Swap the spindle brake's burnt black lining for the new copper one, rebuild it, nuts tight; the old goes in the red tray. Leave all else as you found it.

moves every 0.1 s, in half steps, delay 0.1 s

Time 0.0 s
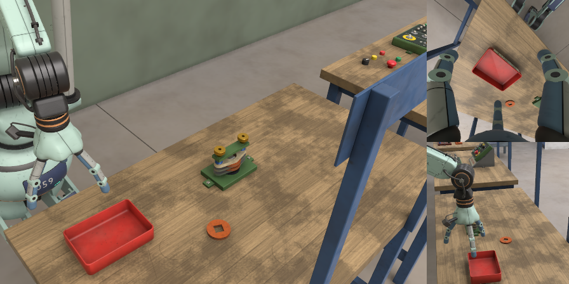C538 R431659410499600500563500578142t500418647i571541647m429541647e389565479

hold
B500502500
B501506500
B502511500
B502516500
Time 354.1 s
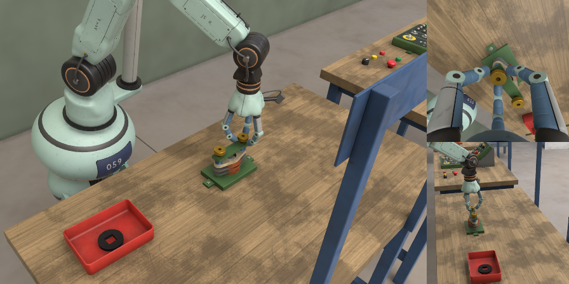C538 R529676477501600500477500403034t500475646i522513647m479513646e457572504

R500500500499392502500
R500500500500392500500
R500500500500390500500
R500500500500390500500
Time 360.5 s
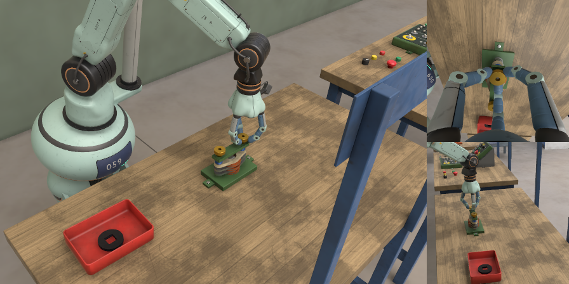C538 R529677477500600499533499406023t500480646i517509646m484510645e457572504

hold
hold
hold
R500500500500508500500t500523487i468485478m527480479
R500500500501514498500t500529483i463482471m533477472
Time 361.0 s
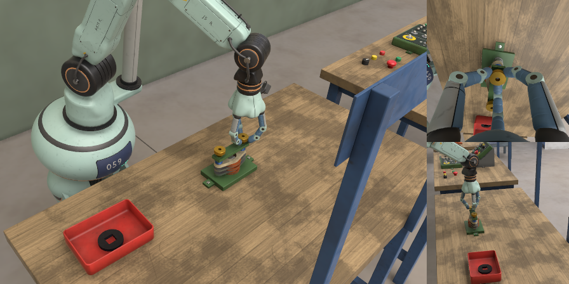C538 R529677477499600500536500407023t500480646i517510646m483510645e457573504

R500500500501516498500t500529481i462481469m534476470
R500500500500518500500
R500500500500526500500t500529482
R500498500500532500500
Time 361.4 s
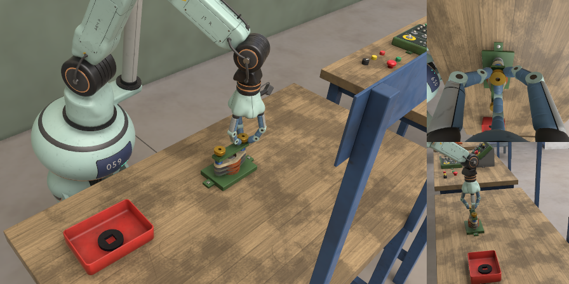C538 R529677477500600500525500403023t500481645i517509646m484510645e457573504

R500498500500542500500
R502498501500548500500
R502498501500550500500
R500498500500546500500
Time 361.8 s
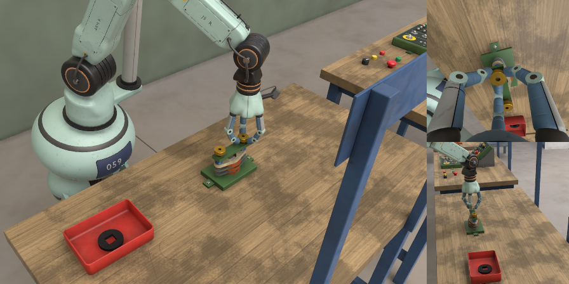C538 R529677477500600500493500400023t500481645i517509646m485511645e457572504

R500498500500534500500i461483468m532474470
R502498501500524500500
R500498500500518500500
R500498500500516500500i460486469m531471470
